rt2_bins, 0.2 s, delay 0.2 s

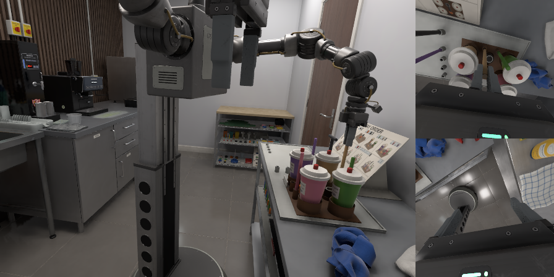R 372 -512 461, 0 0 -100, 0 -100 0, 110. L 637 160 241, 0 0 -100, 25 -97 0, 11. Base. Camera 462 -822 463, -37 89 -27, 92 39 5

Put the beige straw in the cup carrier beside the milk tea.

0 128 128 128 128 128 128 0 128 128 121 128 128 128 239 128 128 128
